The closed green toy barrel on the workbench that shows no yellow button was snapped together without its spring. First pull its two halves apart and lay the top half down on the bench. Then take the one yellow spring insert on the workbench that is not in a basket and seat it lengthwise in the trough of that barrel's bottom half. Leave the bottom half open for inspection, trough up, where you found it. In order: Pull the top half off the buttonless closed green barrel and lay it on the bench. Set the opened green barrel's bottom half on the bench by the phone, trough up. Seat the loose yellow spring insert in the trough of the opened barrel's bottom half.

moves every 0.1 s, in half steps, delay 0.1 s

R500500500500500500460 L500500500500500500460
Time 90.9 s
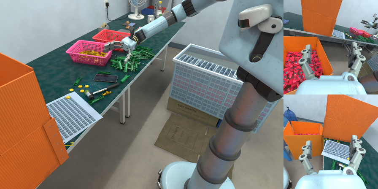C540 R470612459447513416417472549104e567561510 L534623264421512560556476579104e640586271

R504506499505496496460 L498500510502502499460
R513518497509492489460 L494502527503506497460
R521530497515486484460 L488504547506508495460
R527542498521484479465 L486504560508512493460
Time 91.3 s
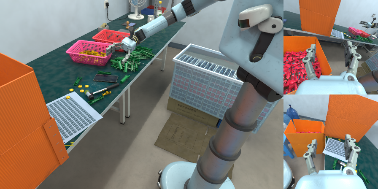C540 R472614458450519415414474544073e567561511 L533623268423512562558474577077e640587271

R528546502526482478500 L484504567509512492470
R528548508529484475500 L484504567509514492500
R526548517529488475500 L485506568509514492500
R525548523531490475500 L485506568509514492500
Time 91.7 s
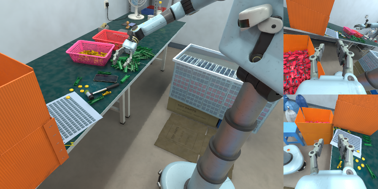C540 R477624459465540416406482530045e566560511 L529624281429512569563466570040e636591277

R522546531533492477500 L485506568509514492500
R519544537533494477500 L484504567509514492500
R517542544534498478500 L485506566509514492500
R515540548535500480500 L485506566509514492500
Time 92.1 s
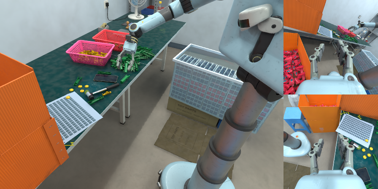C540 R481633465477563426403492523045e564558512 L526626295436511576567458561040e631596284

R512534553537502481500 L485506566509514492500
R509532559537504484500 L484506567509512492500
R503528564538506486500 L484506567509512492500
R500524567538508488500 L484504567509514492500
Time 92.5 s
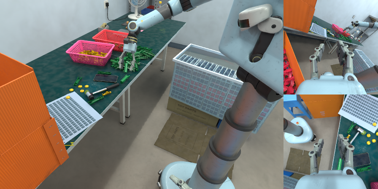C540 R484641476485582444403498523045e562556512 L523627308444509582569450552040e625600292

R497516569537510491500 L485504566508514491500
R495514571537512491500 L485504566508514491500
R492508573539512493500 L485504566509514492500
R489504576539514496500 L484506567509514492500
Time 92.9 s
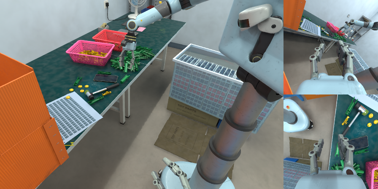C540 R483644491488594468405498530045e561554513 L520628322453506588571444542040e618603301

R488496577537514500500 L484506567509514492500
R485492577537514503500 L484506567509514492500
R484488573535514504500 L486504563509512492500
R483486565534514505500 L486504557506510492500
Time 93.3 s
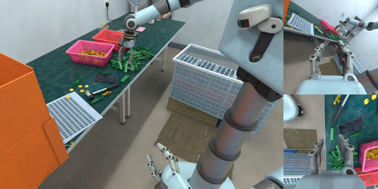C540 R480644506486599494408489537045e559551513 L516629336461502592571437531040e610604310

R485486553527512503500 L491502545505510493500
R489488536518508503500 L494502532505506496500
R493494519510504502500 L496500517503504497500
R498496507
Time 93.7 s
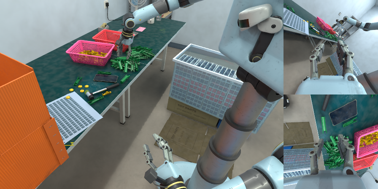C540 R477641516484598511411481542045e558551513 L514630344466500594570433525040e604604315

hold
hold
hold
R500502500 L500502500
R500512500e500512500 L500512500e501512502
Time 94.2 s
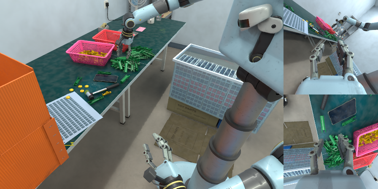C540 R477641516484598512411480542045e558551513 L514630344467500594570433524040e604604316

R503528500e500526500 L500528500e501528502
R503544500e502544499 L501544502e500542500
R500554500e502558496 L500554500e497544500
R500554500e502558496 L500552500e499546498
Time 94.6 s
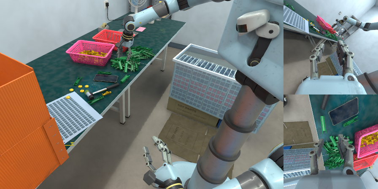C540 R477646516484598512411480542045e558556513 L514635345467500594570433524040e603608316

R500550500e500552497 L502550499e500546500
R500540500e498540501 L502542499e503546500
R500530500e495526507 L502532499e506546500
R500514500e497508508 L500514500e504532502
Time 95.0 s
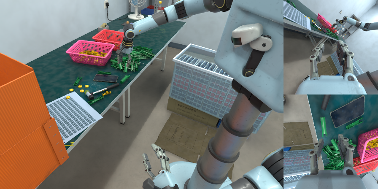C540 R477657516484598512411480542045e558567512 L515646345467500594570433524040e603617316

hold
hold
hold
hold
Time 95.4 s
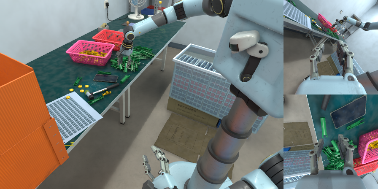C540 R477659517484598512411480542045e558567513 L514647345467500594570433524040e604621316

hold
E509507
E532526
E563550
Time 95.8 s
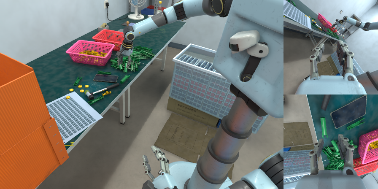C540 R477659517484598512411480542045e558568513 L515648345467500594570433524040e604621316

E588570
E595575
E578562
hold
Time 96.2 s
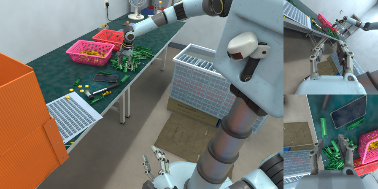C540 R477659516484598512411480542045e558568513 L514648345467500594570433524040e604621316

hold
hold
hold
hold
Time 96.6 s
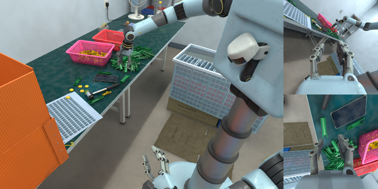C540 R477659517484598512411480542045e558568513 L514648345467500594570433524040e604621316

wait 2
R503530497494500491495
R507560494487502483500
R509582487482502478500
R509576487484500477500
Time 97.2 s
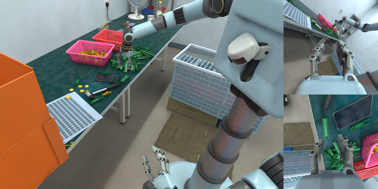C540 R478664516489599508411487543040e557577509 L515648345467500594570433524040e604621316

R509550487490500484500
hold
R502500499
hold
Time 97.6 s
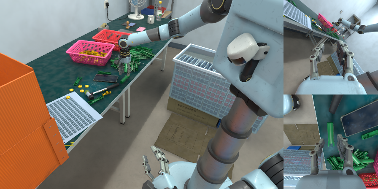C540 R479675514500600500410500543040e551588499 L514648345467500594570433524040e604621316

hold
R499518498
R499536496
R499544496500498500500 L500500500
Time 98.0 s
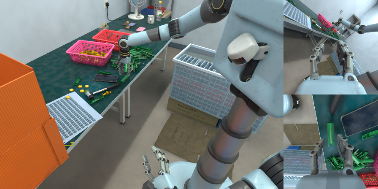C540 R479675514500600501410500544040e551589498 L514648345467500594570433524040e604621316

R498538499
R500530500
R500522500
R500516500
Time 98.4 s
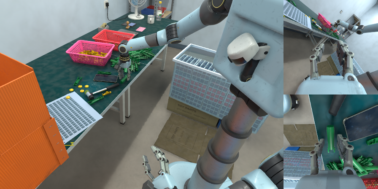C540 R478684514500600500410500543040e547593493 L514648345467500594570433524040e604621316

R500510500
hold
hold
hold
hold
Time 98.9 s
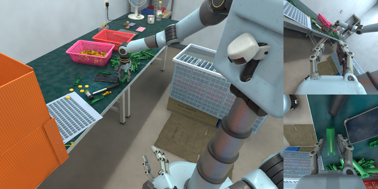C540 R478686513500600500410500543040e546594491 L514648345467500594570433524040e604621316

R500504500
R500506500
hold
hold
R500492500
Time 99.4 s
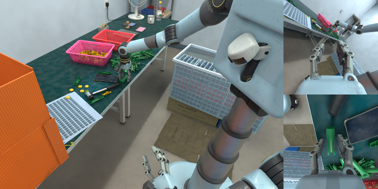C540 R478686513500600500410500543040e546594491 L515648344467500594570433524040e604621316

R500480500
R500478500
hold
R499498498498502501500
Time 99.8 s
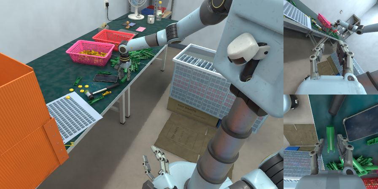C540 R478683514500600501410500543040e548593493 L514648345467500594570433524040e604621316

hold
R500500500500500500460
hold
hold
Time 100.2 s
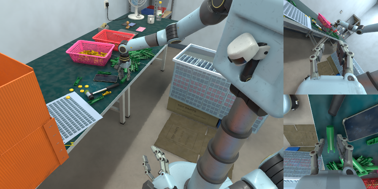C540 R478683513500600500410500543034e548593493 L514648345467500594570433524040e604621316

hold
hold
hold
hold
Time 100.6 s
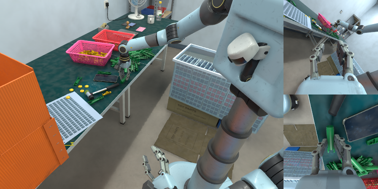C540 R478683513500600500410500543022e548593493 L514648345467500594570433524040e604621316

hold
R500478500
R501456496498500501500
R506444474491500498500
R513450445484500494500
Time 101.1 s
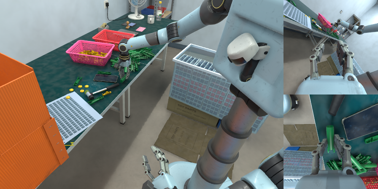C540 R478679513500600500410499543022e550591496 L514648345467500594570433524040e604621316

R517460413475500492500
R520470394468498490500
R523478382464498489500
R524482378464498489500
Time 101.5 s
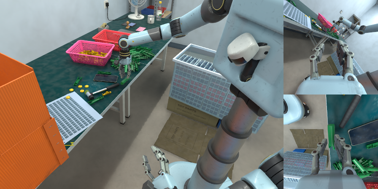C540 R481671498504599486410509542023e554587501 L514648345467500594570433524040e604621316

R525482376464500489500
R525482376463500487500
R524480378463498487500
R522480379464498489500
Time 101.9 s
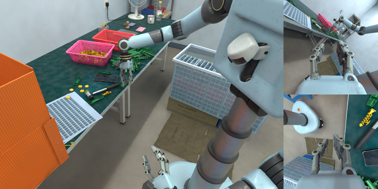C540 R486667474511593464411526538014e555591499 L514648345467500594570433524040e604621316

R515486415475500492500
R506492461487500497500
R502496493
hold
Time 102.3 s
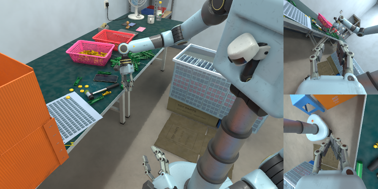C540 R489665458517585449413536532000e556595495 L514648344467500594570433524040e604621316

hold
R499500504502500499540
R494500524509498504500
R490502548519496508500
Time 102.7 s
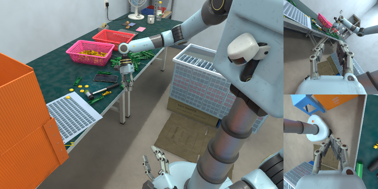C540 R489665458517584449412536532001e556595495 L514648345467500594570433524040e604621316

R484504572525494510500
R481508588532494512500
R478508597535494514500
R478508599537494513500
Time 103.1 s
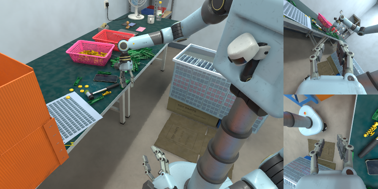C540 R486666471512592464409525534040e555591498 L514648345467500594570433524040e604621316

R478506597537494513500
R479508594535492514500
R481516586532494512500
R483526571527494509500
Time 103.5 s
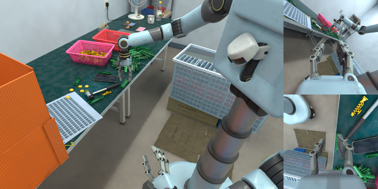C540 R482667490505599487406509534040e555587501 L514648345467500594570433524040e604621316

R490536542516496506500
R496540518507498504500
R501528504
hold
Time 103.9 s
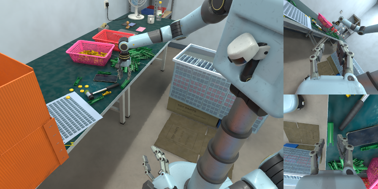C540 R479674500501600499405501531040e554590498 L514648345467500594570433524040e604621316

hold
hold
hold
R501512498500506500494
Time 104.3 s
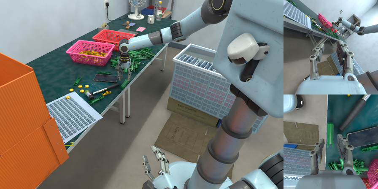C540 R479675500500600500405500532040e554591498 L514648345467500594570433524040e604621316

R501526498500510500500
R503534497
R502530499
R500522500
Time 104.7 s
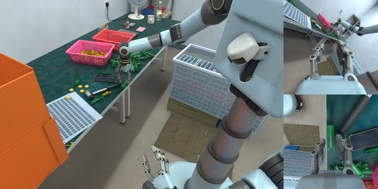C540 R480680500500600500407500536034e554594495 L514648345467500594570433524040e604621316

R500514500
R502506499
R502502499500502500500
hold
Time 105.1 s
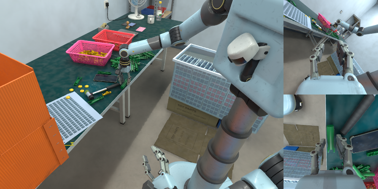C540 R480683500500600500407500536034e553596493 L514648345467500594570433524040e604621316

hold
hold
R500498500500500500466
hold
hold
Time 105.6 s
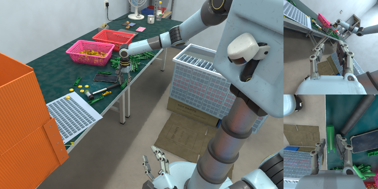C540 R480683500500600500407500536033e553596493 L514648345467500594570433524040e604621316

hold
hold
hold
hold
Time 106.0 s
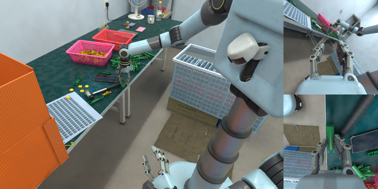C540 R480683500500600500407500536022e553596493 L514648345467500594570433524040e604621316

hold
R496484501
R492466502
R489450505
R491448504
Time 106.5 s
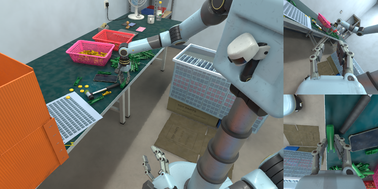C540 R479680500500600500407500536022e553594494 L514648345467500594570433524040e604621316

R493456504
R494468502
R496482501
hold
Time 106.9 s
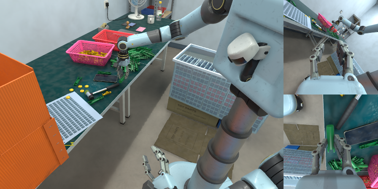C540 R477671501500600500407500536022e553590498 L514648345467500594570433524040e604621316

hold
hold
R506496469491500498500
R514492436482500494500
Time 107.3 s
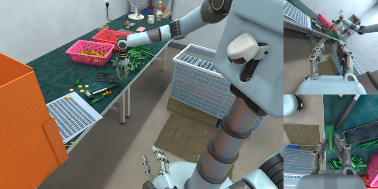C540 R477670501500600499407500536022e553589499 L514648345467500594570433524040e604621316

R521486406472500489500
R525484390465500486500
R527484381463500487500
R528484379463500487500
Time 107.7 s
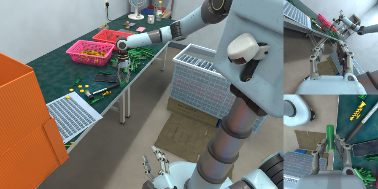C540 R481668482507598480407514535022e554591498 L514648345467500594570433524040e604621316

R528482379461500485500
R528480379461500485500
R528480379461500485500
R526480379461502485500
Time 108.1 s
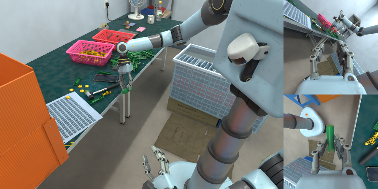C540 R487664458516589457409530530022e554595494 L514648345467500594570433524040e604621316

R526480379461502485500
R526480379462500487500
R529480381463500487500
R527480381463500487500
